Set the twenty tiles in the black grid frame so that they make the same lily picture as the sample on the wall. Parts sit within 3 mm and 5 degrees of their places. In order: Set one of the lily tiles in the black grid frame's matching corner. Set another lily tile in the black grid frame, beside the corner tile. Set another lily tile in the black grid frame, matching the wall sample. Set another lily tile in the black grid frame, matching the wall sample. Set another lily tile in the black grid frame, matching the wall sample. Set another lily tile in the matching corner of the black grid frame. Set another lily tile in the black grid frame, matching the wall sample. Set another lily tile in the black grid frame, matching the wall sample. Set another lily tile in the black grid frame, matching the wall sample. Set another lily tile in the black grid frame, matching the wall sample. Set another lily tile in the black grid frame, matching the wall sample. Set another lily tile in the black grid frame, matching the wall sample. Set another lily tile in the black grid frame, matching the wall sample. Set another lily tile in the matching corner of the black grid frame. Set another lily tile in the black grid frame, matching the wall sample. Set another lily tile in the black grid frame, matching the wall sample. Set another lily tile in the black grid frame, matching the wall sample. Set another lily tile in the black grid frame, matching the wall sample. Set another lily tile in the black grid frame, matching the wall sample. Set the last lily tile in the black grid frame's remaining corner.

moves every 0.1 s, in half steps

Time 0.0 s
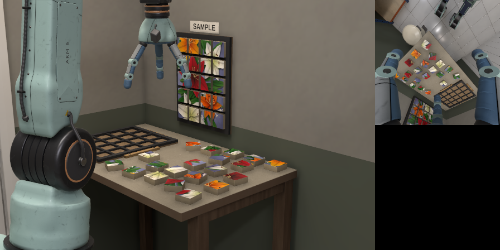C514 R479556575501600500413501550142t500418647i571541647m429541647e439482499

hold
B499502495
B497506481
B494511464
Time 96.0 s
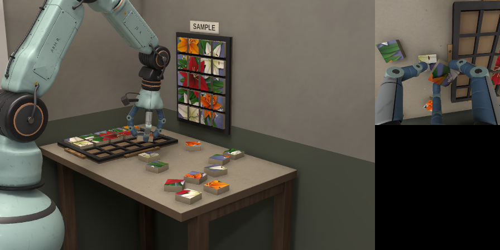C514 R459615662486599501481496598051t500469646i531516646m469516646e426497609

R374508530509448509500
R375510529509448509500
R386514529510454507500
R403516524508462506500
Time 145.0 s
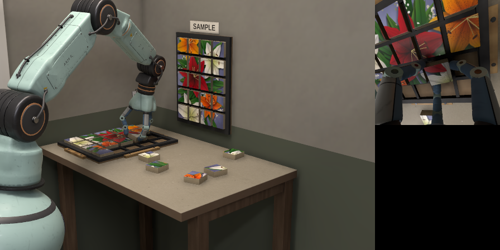C514 R452626704479598502597521493055t500463647i530517647m469518646e432520636

R497508501495500482500t500506498i495497498m505497499
R497506501496500485500t500504499i499500500m500499500
Rt500501500i502501501m498501501
R502500501t500498500i504502500m496502500
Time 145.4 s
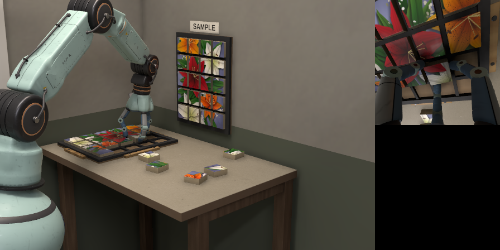C514 R452627704487599500599513493057t500462647i530518647m468518647e429519636

Rt500497500i506503500m494503500
Rt500496499i507504500
Rt500496499i504502500m498501500
Rt500498499
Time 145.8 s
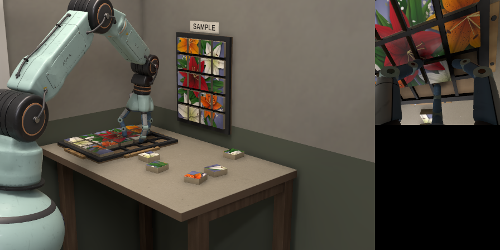C514 R452627704487599500599513493069t500457646i536521647m463521646e429519636

Rt500501500
Rt500501500
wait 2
R500492500
R501482498500498500500t500499500i501501500m499501500
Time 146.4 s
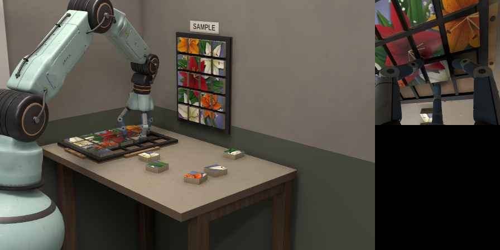C514 R452626704487599500599513493068t500458646i536521647m464520646e429519636

R516462490500492500500
R536448479503486499500t500499500
R571454460503476497500
R600470440502468495500
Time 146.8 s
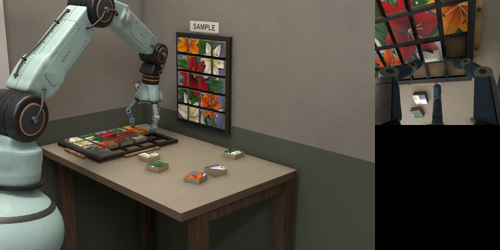C514 R463616697488599500599511507070t500457646i537522647m463521646e431515631

R614482433503462493500
R617490430503460493500
R620496429502460495500
R619498431502460495500
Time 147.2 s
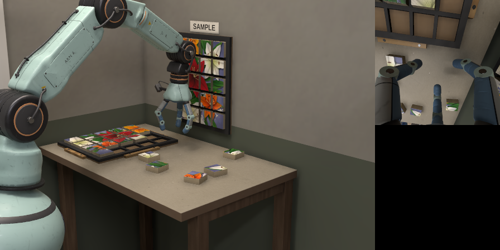C514 R489614682492600500593507536070t500457646i537522647m463521646e440515624

R619502431503460493500
R617506430501460492500
R615510431501460492500
R613514435501462492500
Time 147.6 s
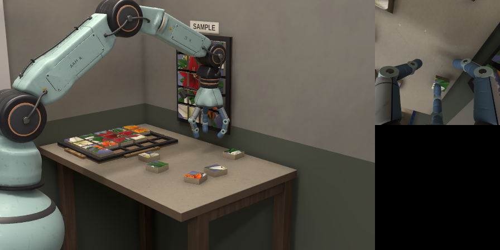C514 R515616667497600500578502563070t500457646i537522647m463521646e451521619

R599520442501466494500
R575526455500472496500
R544522476500484496500
R519516491499492497500
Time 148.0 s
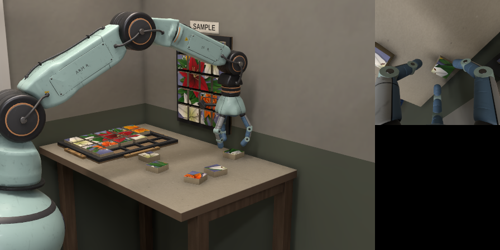C514 R530620659499600500566500575070t500457646i537522647m463521646e460529616

R505506498499498497500
hold
R500500500
hold
hold
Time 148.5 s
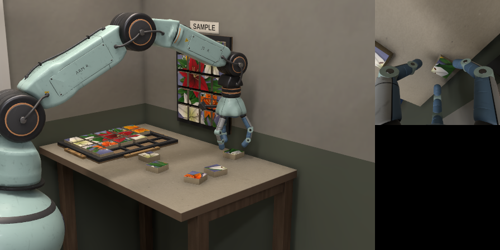C514 R530621659500600500566500575070t500457646i537522647m463521646e460530616

R499516502500504500500
R499532502500506500500
R499536502500504500500
R500532500t500506500i495497500m505497500
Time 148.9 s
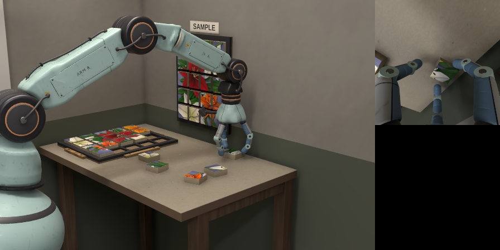C514 R530626659500600500568500573070t500457646i537522647m463521646e461532616

R500522500t500512500i490494500m510494500
R500512500t500512500i490494500m510494500
Rt500503499i496497499m504498499
R500502500t500502499i493497498m507497498
hold
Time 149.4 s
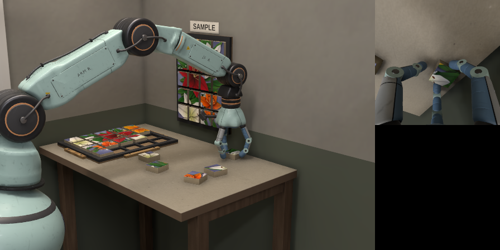C514 R530630659500600500568500573053t500467646i531517647m469517646e462533617

hold
hold
hold
R500494500
R497482501
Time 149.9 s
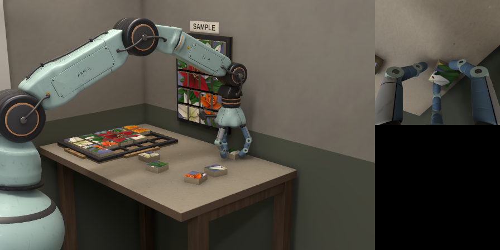C514 R530629659500600500568500573051t500468646i531516646m469516646e462533617

R488458508
R471440515501502503500
R437448537499504506500
R407462559500504509500
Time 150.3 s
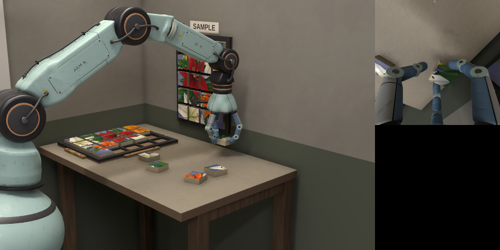C514 R520618665498600500569502572051t500468646i531516646m469516646e456526617

R393474572499504511500
R393482576499504511500
R395490580501502512500
R396492584501502512500
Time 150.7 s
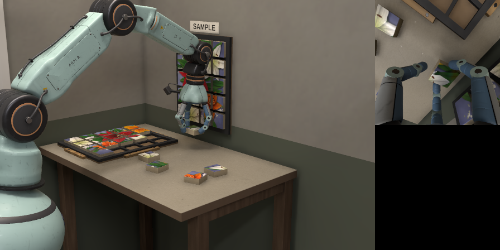C514 R496614682490600501571507571051t500468646i531516646m469516646e446520623

R396496584501504512500
R398500583499504511500
R398504583499504511500
R402508581501504512500
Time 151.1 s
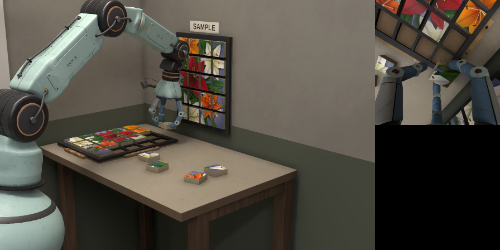C514 R476614698484599500572512568051t500468646i531516646m469516646e439521632

R416516569502504510500
R435522556501504507500
R461520533500502504500
R485514513
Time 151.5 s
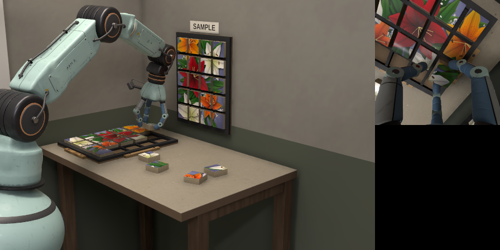C514 R460618710479598501573515567051t500468646i531516646m469516646e435526638

R497508503
hold
hold
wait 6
R500502500
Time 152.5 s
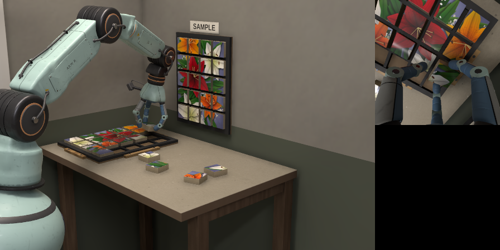C514 R460619711479598501573515567051t500468646i531516646m469516646e435526639

R500510500502502501500
R502520501504504502500
R502522501
R502520501
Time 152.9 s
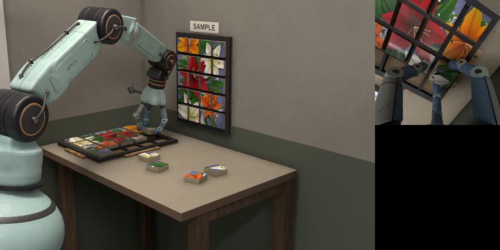C514 R460623711478597503574515566051t500468646i531516646m469516646e435527639

R500514500
R501510498
R505506498
R509506500
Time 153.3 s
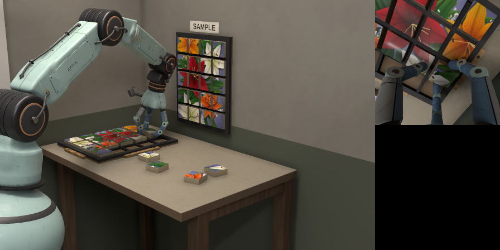C514 R461625711478597503574515566051t500468646i531516646m469516646e436528639

R506504501498500495500
R502504501497500492500m506499499
R500502500498500495500t500498500i496501499m502502500
Rt500493501i501504500m498505501
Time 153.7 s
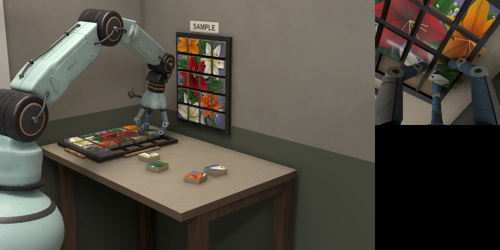C514 R461626711481598502574513566051t500468646i532515646m470514646e435529640

Rt500490501i504506500m494506501
Ri504506500m494506500
Ri503505500
Ri502502500
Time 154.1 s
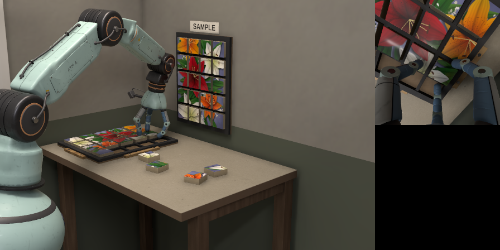C514 R462626711482598502574513566065t500459647i536520646m465520647e435528640

Rm499500500
Ri500499500
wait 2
R500494500
R501484498500498500500t500497500i502501500m498501500
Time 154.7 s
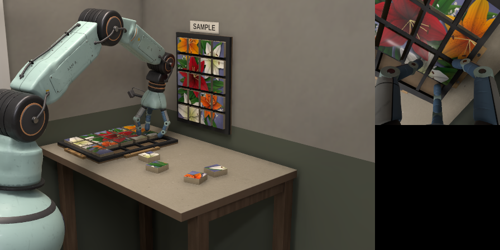C514 R462625711481598502574513566068t500458647i536521646m464521646e435528640

R505464485501492498500
R513450466503486497500t500498500
R525456430504474495500
R538472398504462495500
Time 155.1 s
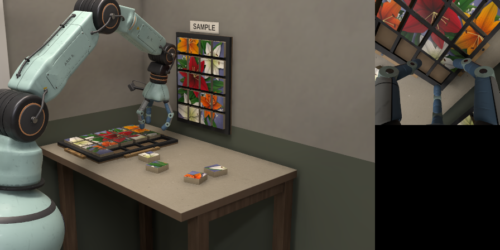C514 R466616700484599502563509577072t500456647i538522646m462522646e434519633

R544482384505458494500
R546490380505458494500
R546494380503458493500
R547496378503458493500
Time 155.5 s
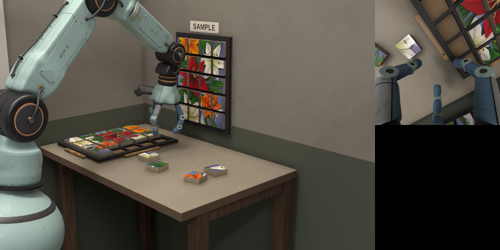C514 R476614674488599502536503593072t500456647i538522646m462522646e435507618

R547498378502460495500
R545500378501462494500
R546502380501462492500
R545504382501464492500
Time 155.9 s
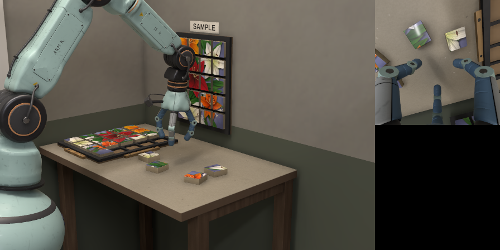C514 R487614648493600502508499600072t500456647i538522646m462522646e435500606

R546506380499466493500
R547508378499468493500
R545514382499470493500
R543516386497470492500
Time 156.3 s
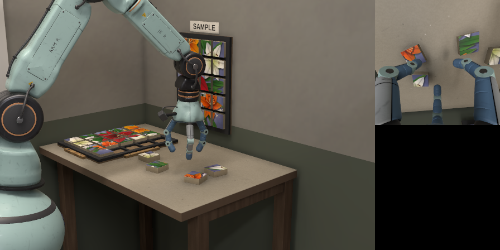C514 R497616621497600501483498599072t500456647i538522646m462522646e436497597

R538520403496476494500
R530522426498482495500
R519520454
R508514482498498499500
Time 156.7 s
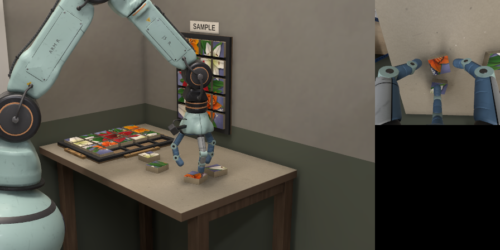C514 R502621607500600501472499596072t500456647i538522646m462522646e440498592

R502508496498498499500
R500502500
hold
hold
hold
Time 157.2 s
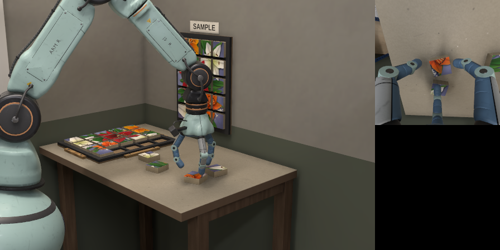C514 R502621607500600500472500596072t500456647i538522646m462522646e441499592

R499516502500504500500
R499530502500506500500
R501534503
R500530500500502500500t500505500i496498500m504498500
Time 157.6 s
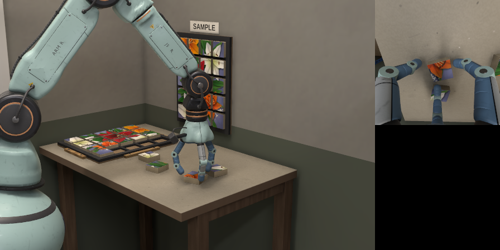C514 R502627607500600500474500597072t500456647i538522646m462522646e443501593

R500520500
R500512500t500505500i496498500m504498500
R500506500t500505500i496498500m504498500
Rt500505500i496498500m504498500
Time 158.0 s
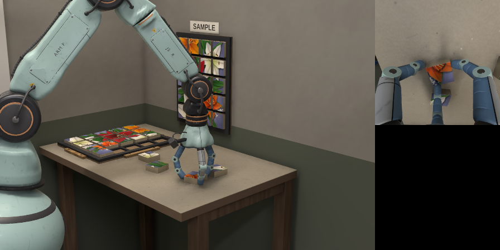C514 R502629607500600500475500597061t500463647i534519646m466519646e445502594

Rt500505500i496498500m504498500
Rt500505500i496498500m504498500
Rt500503499i496498499
Rt500505498i493496498m507496498
Rm507495498
